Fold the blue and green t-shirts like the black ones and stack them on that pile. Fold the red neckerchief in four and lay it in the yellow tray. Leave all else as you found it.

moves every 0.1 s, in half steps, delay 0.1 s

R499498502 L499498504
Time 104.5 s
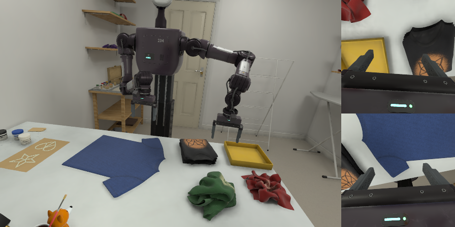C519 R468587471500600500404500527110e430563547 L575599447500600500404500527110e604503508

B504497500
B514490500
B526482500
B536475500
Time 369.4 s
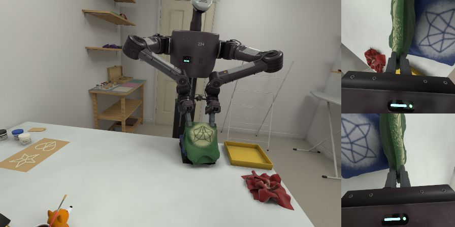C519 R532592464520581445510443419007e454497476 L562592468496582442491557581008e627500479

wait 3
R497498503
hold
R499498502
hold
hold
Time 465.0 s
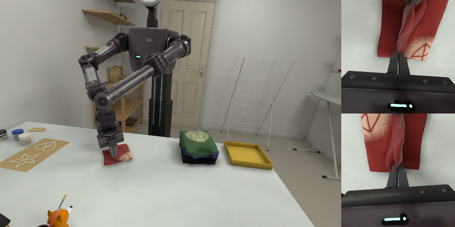C519 R427626462517598497414514451002e380525521 L437625436507599514586486549002e483514462

R492508498 L494508500
R496504499 L498502501
R499500502
L503498503
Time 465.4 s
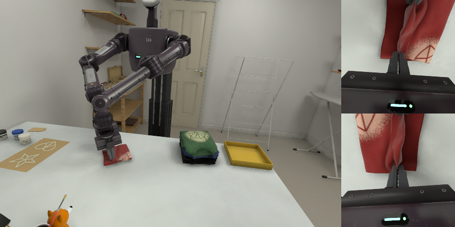C519 R425628461517598497414514451002e381525521 L435628435507599514586487549002e479517465

hold
hold
hold
hold
R501498502502500501500 L507496506
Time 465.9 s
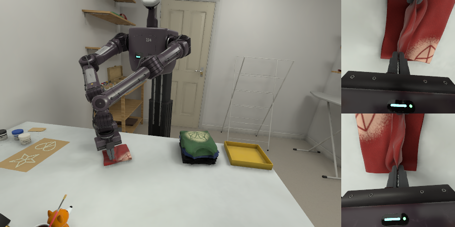C519 R425628461517598497414513451002e381525521 L435628435507599514586487549002e478517466

R503498503 L509494506
hold
hold
R499498502
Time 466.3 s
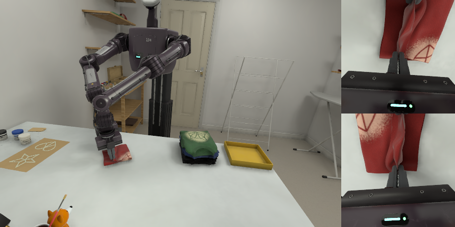C519 R426628461517599498414514451002e381525520 L436627435507599514586487549002e480517465

hold
R501498502498500499518 L505498505500500500517
R507500506498500501500 L511500507
R508500508499500504527 L512500508499500504527
R511500507499500504500 L512498509
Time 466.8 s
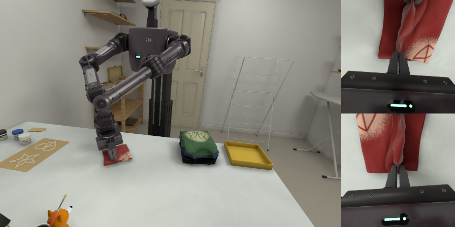C519 R426628461516599497414513451013e381525520 L436628436507599514586487549002e481517464

R512500508497500503519 L514498508497500503531
R510498509497500503500 L512498509496500505500
R508498508497500503510 L512496509496500505512
R509498506496500505500 L510496509
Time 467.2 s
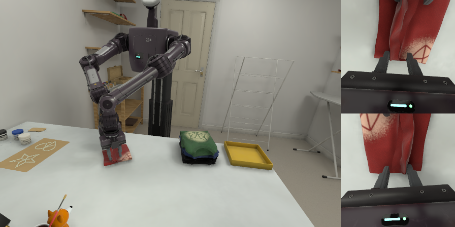C519 R428628463513599495414509450046e381526521 L439628437503599512587491549045e489515459

R511498507 L511498507499500504500
R511498507499500504500 L511498507499500504500
R508498508499500504500 L511496507497500503500
hold
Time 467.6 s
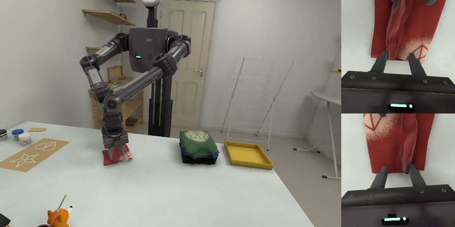C519 R431628464510599494413506450049e382526521 L441628438500599510587495549048e496514456

hold
hold
hold
hold
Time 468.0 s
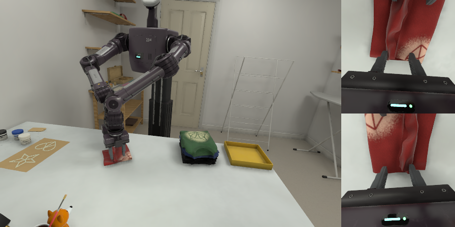C519 R431628464510599494413505450049e382526521 L441627438500600510587495549048e496514456

L499500502
hold
L499498502
hold
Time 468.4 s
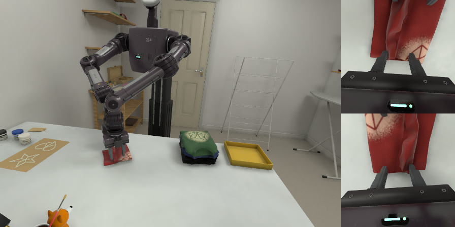C519 R431628464510599494413505450049e382526521 L441628438500600510587495549048e496514456

hold
R499498502497500503500 L499498502499500504500
R499500502496500505500 L499500502498500506500
R500500500496500507500 L501500502496500507500
R498500499495500509500 L499500502494500509500
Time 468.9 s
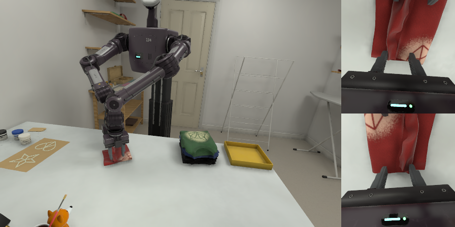C519 R431628464507599492413502450049e382526520 L440628438497600509587498549048e499514455

R498502501493500511500 L498502501494500509500
R498502501493500511500 L498502501495500511500
R498502501493500511500 L498502499495500511500
R496502499492500512500 L498502499492500512500
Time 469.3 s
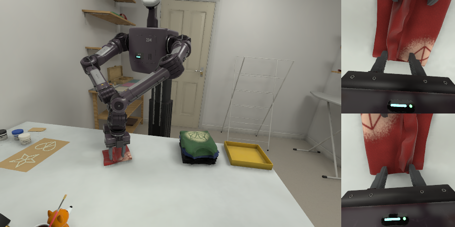C519 R430629463499599487413493450049e383527520 L440629438490599504587507549048e504514454

R496504499492500512500 L498502501492500512500
R492504498492500512500 L496502501492500512500
R481504493495500511497 L483504493493500511500
R470504488496500507496 L475504487495500509500
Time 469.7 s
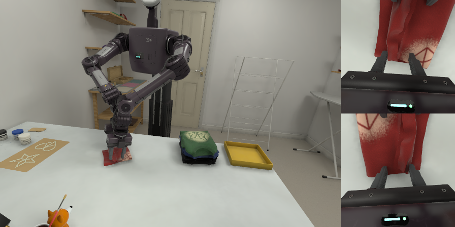C519 R429630463491598482414483451049e385527519 L439629437482598500586516549048e509515454

R467502485497500503509 L470502488
R471500486 L472500488
R474498489 L474498489
R478498490e500490494 L478498490
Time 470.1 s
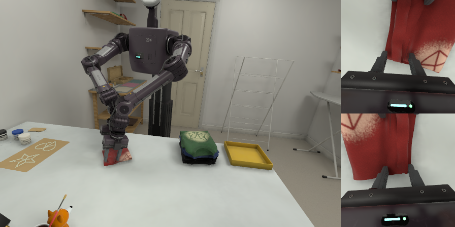C519 R423630459488597481415480451045e384526519 L433630434478597498585520549048e505516455

R480498490 L482498491
R484498491 L486498492
R490498497
hold
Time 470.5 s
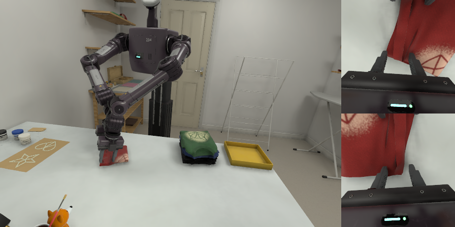C519 R418631457488597481415480451048e383525519 L429630431478597498585520548048e500517456

hold
hold
R505500505
R509500506
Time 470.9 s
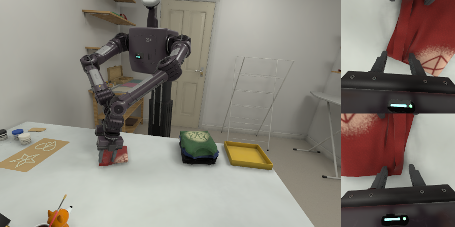C519 R418630457488597481415480451048e383525519 L429630431478597498585520549048e500517456

R511498507
R512498508
R514498508
R516498509
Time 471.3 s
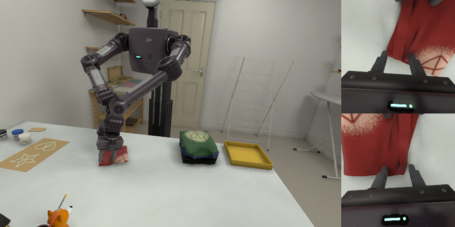C519 R420630458488597481415480451048e384525519 L429630431478597498585520549048e500517456

R514498508
R512498508
R511498507
R509498505
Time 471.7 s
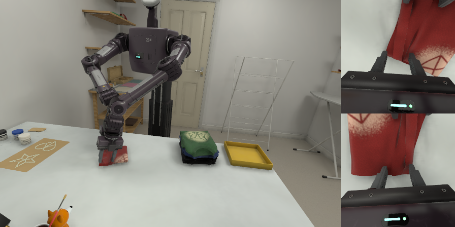C519 R424630459488597481415480451048e385526518 L429630431478597498585520549048e500517456

R505498504
hold
hold
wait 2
R499496504499504502500 L499494502498504499500
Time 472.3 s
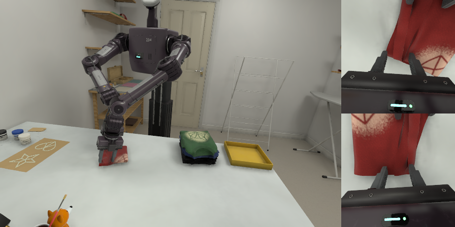C519 R424630459488597481415480451048e385526518 L429630431478597498585520549048e500517456

R497492503499508502460 L501488502498508499460
R497490503500512500460 L501486504500510500460
R497488503500514500460 L502488507500512500460
R496490505500514500500 L502490509500514500500
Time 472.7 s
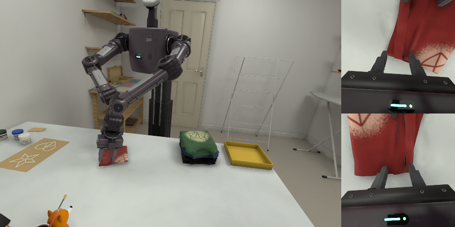C519 R424629459486597482412479458048e385526518 L429628431478597499588521543048e500516456

R499492504501514498462 L504490507500516500500
R500496506501512496500 L508492508501512496474
R505498505502508492500 L513496512504508493500
R505500505503504490500 L520500518505504491500
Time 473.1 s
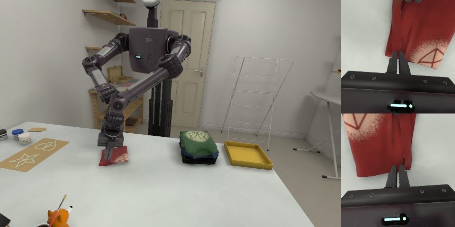C519 R424628460486598484408481466005e385527519 L430627433480598501592519534004e501514455

R507502504503500488500 L528502520503502488500
R509502505503500488500 L530502519503500488500e492494500
R507502504505500491500 L527502516503500490500
R503504503505500489500 L516506509505500489500
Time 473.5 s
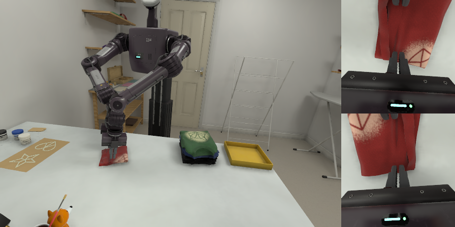C519 R426628461494599486406490467005e384527520 L436628436487599505594510533004e500513455

R501506502504500486500 L505510504506500487500
R497510503 L499512504503500490500
R499514504 L499514504
R501512502 L501512504
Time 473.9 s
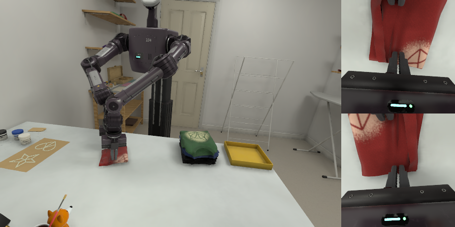C519 R425631461501599489406497466005e383529521 L437631437495600507594502534004e494515457

R501510502 L503510503
R501506502500500500500 L502506501
R501504502500500500497 L499504502
R499502502
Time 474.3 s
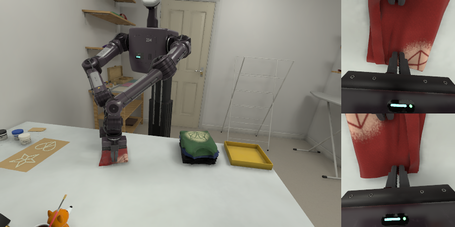C519 R426633461501599489406497466005e384529521 L437633437495600507594503534004e493516458

hold
R499502502500500500509 L501500502
hold
hold
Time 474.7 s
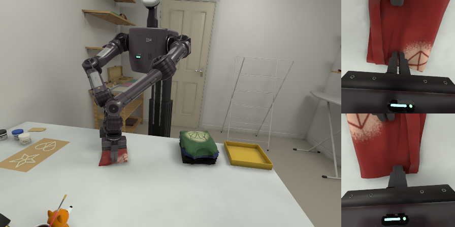C519 R426633461501599489406497466000e384530521 L437633437495600507594503534004e493516458

hold
hold
hold
R498502501500500500507 L498500501500500500506
R494502500500500500512 L496500501500500500512
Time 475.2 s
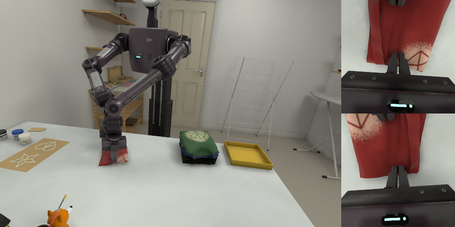C519 R426633461501599489406497466010e384530521 L437633437495600507594503534004e493516458

R492502500 L496500501
R492502500500500500506 L496500501500500500517
R492500500 L496500501
R492502500500500500506 L496500501500500500506
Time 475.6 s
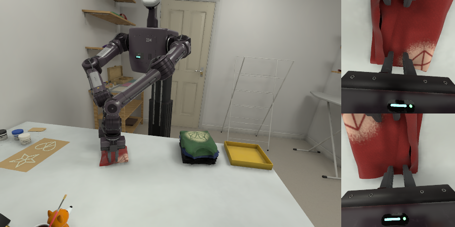C519 R425633460501599489406498466021e384529521 L436633437495600507594502534021e492517459

R492502500 L494500500
R491500502500500500506 L496500501500500500506
R489502501 L496500501
R492502500500500500506 L496500499500500500505
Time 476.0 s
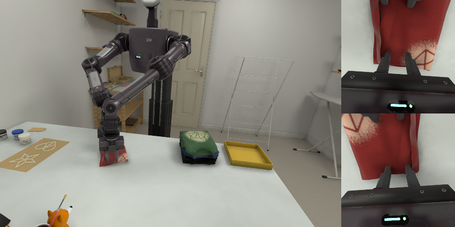C519 R423633460502599489406498466032e383529521 L434633436495600507594502534033e489517460

R492500500 L496500499
R492500500500502500506 L496500501500500500506
R492502500 L494500500
R494502500500500500505 L496500501501500498506
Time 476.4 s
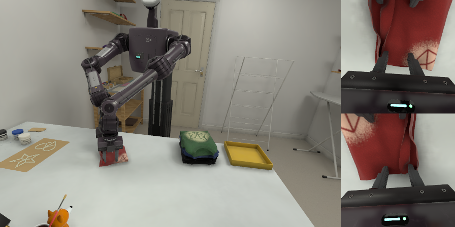C519 R422633459502599489406498466044e383529521 L433633436495600508594502534043e488517460

R494500500 L496500501
R494500500501500498506 L494500500500500500506
R492502500 L496500499
R494500500500500500506 L496500499500500500506
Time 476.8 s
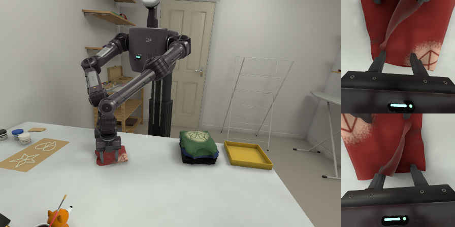C519 R420633459503599490406500466055e383529522 L431633435496600508594501534055e485518462

R494500500 L496500501
R494500500500500500505 L496500501501500498505
R494500500 L496500501
R494502500501500498506 L496500501500500500506
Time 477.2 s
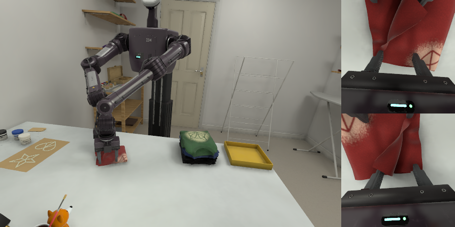C519 R419633458503599490406500466066e382529522 L430633434497600508594500534066e482519464

R492500500 L498500501
R494500500 L498502501501500498500
Re504494493
hold
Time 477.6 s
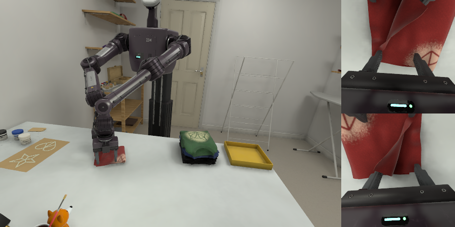C519 R418633458504599490406501466072e382528522 L429633434497600509594500534071e479520466

R500500500
hold
hold
R502498501499500502500
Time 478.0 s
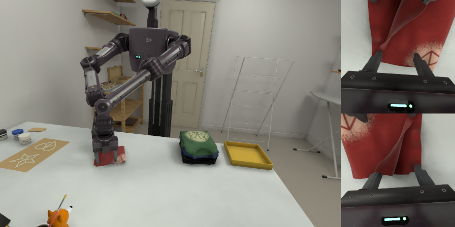C519 R418633458505599490406501466072e382528521 L429633434497600509594500534071e479520466

R504496501498500506500
R506494502496500507500
R506492502496500507500
R504492501498500508500
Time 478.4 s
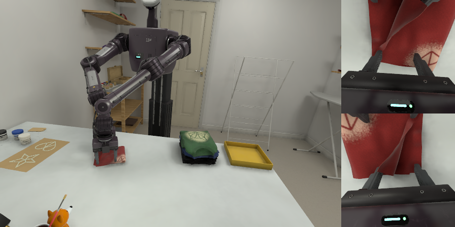C519 R419632458501599489406497466072e382527521 L429633434497600509594500534071e479520466

R502492501498500508500
R502492501495500509500
R498494499495500509500
R490496497498500508500
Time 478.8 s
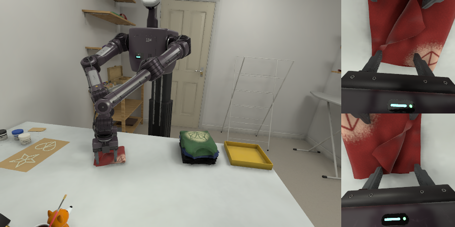C519 R419631458494599486406489466072e383527520 L429633434497600509594500534071e479520466

R483498493
R477498492499500504500
R475498491
R475500491
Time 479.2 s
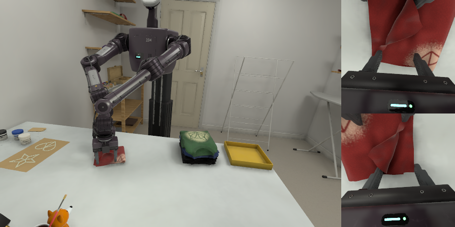C519 R415631456491598485407486466072e383526520 L429633434497600509594500534071e479520466

R477500492
R481498495
R481498495
R485500496
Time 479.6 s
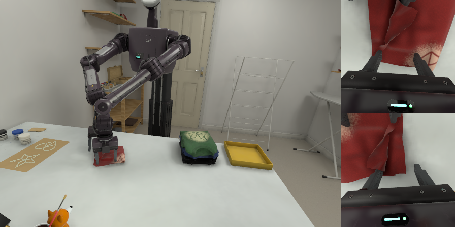C519 R410631454491598485407486467072e382526520 L429633434497600509594500534071e479520466

R488500497
R494498500
R498498501
hold
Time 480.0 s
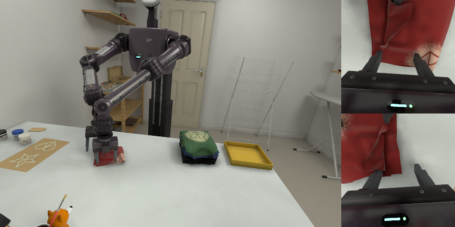C519 R408631453491598485407486467072e381525520 L428633434497600509594500534071e479520466

hold
R505498504501500498500
R511496505
R512496508503500497500
R516496509503500497500
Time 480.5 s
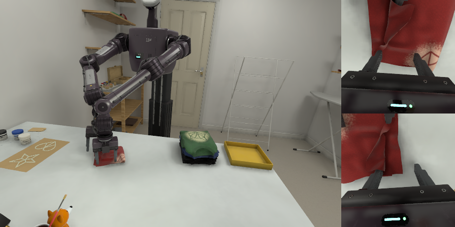C519 R409631454491599486407487467072e381525520 L428633434497600509594500534071e479520466

R519496507503500497500
R521496506504500495500
R521498506504500495500
R525500507504500495500
